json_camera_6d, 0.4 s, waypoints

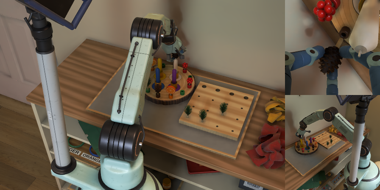R 158 -196 1879, 23 36 90, -97 12 20, 26, tips 0 -22 146, 17 10 146, -18 10 146. Base. Camera 1258, -4 -73 -68
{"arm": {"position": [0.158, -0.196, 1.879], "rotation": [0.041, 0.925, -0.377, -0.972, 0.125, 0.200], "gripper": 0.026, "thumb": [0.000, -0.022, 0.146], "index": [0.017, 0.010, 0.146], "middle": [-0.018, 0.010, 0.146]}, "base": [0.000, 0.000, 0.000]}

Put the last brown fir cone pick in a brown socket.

{"arm": {"position": [0.158, -0.193, 1.883], "rotation": [0.042, 0.922, -0.385, -0.971, 0.129, 0.201], "gripper": 0.011, "thumb": [0.000, -0.014, 0.143], "index": [0.009, 0.005, 0.142], "middle": [-0.009, 0.004, 0.142]}, "base": [0.000, 0.000, 0.000]}
